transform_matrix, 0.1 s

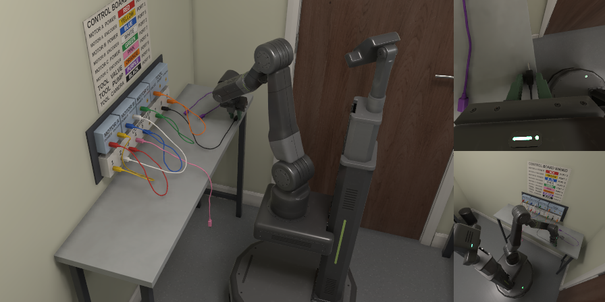R 375 -343 20, -3 -33 -94, -100 8 1, 25. Base. Camera -84 1382 1177, 22 -77 -60, -96 -29 1
matrix: -0.073 -0.997 -0.032 0.375 -0.939 0.079 -0.334 -0.343 0.335 0.005 -0.942 0.020; gripper: 0.025
base: 0.000 0.000 0.000

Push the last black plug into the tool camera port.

matrix: -0.073 -0.997 -0.030 0.374 -0.939 0.079 -0.336 -0.345 0.337 0.003 -0.942 0.015
